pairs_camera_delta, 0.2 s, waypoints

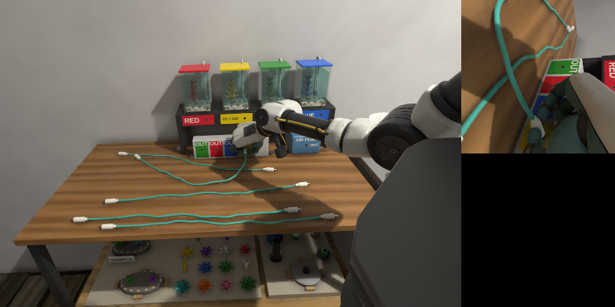R 46 -5 917, 2 42 91, -100 4 1, 2, tips 19 33 107, 18 56 108, 7 45 63, -10 43 55, -22 42 50. Base. Camera 466, -4 -88 -48

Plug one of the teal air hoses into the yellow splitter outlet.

position x=+0 y=-1 z=+2 rotation rx=+0.1 ry=+0.0 rz=+0.0 grip=-2 thumb thumb_x=+1 thumb_y=+26 thumb_z=-17 index index_x=+6 index_y=-24 index_z=-19 ring ring_x=+0 ring_y=+0 ring_z=+0 little little_x=+0 little_y=+0 little_z=+0 | base forward=+0 left=+0 turn_left=-0.1
